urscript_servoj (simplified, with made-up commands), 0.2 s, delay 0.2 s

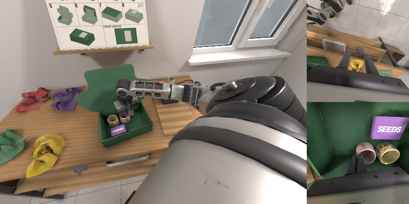R joints 37 45 -48 99 48 -88 51, 462 -260 49, 17 -4 -98, 20 98 0, 5. L joints 46 74 -49 123 84 -83 6, 368 273 170, 10 -19 -98, 63 77 -9, 40. Torso joints 437. Base. Head -49 45. Camera 93 -61 533, 46 -53 -71, -75 -66 0
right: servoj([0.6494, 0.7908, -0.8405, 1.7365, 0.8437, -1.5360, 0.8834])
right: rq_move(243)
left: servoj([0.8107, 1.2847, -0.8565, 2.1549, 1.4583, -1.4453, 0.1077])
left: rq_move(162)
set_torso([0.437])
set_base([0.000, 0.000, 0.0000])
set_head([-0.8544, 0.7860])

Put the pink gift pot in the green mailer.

right: servoj([0.6498, 0.7913, -0.8407, 1.7379, 0.8440, -1.5371, 0.8843])
right: rq_move(208)
set_base([0.000, 0.000, 0.0003])
set_head([-0.8514, 0.7861])
